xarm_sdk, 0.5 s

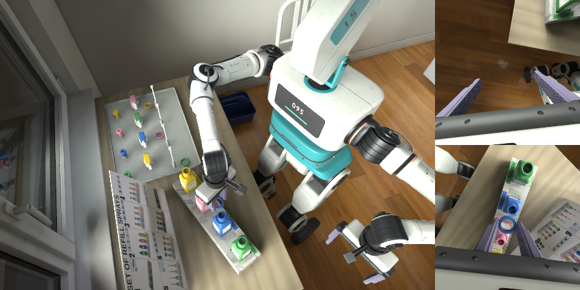R 494 26 236, -1 0 -100, 98 18 -1, 43. L 300 410 253, 0 0 -100, 0 -100 0, 128. Base. Camera 717 356 1168, -32 -46 -83, -80 60 -2
right.set_servo_cartesian([494.2, 25.6, 236.0, -179.4, 0.1, 100.4])
right.set_gripper_position(284)
left.set_servo_cartesian([300.1, 409.5, 253.2, -179.9, 0.0, 0.0])
left.set_gripper_position(850)
base.move(0.0, 0.0, 0.0)

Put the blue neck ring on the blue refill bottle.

right.set_servo_cartesian([499.4, 53.7, 214.5, -180.0, 0.1, 101.6])
right.set_gripper_position(219)
left.set_servo_cartesian([300.1, 409.6, 253.1, -180.0, 0.0, 0.0])
